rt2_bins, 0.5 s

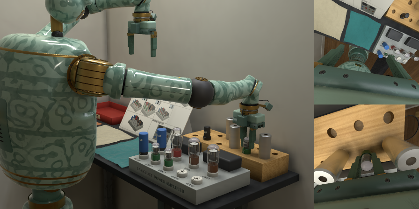R 622 -358 104, 1 0 -100, -1 -100 0, 27. L 443 34 414, 0 0 -100, 14 -99 0, 110. Base. Camera -570 -1339 624, 60 76 -24, 78 -62 0

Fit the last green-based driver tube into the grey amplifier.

0 126 128 152 128 128 128 212 128 128 128 128 128 128 0 128 128 128
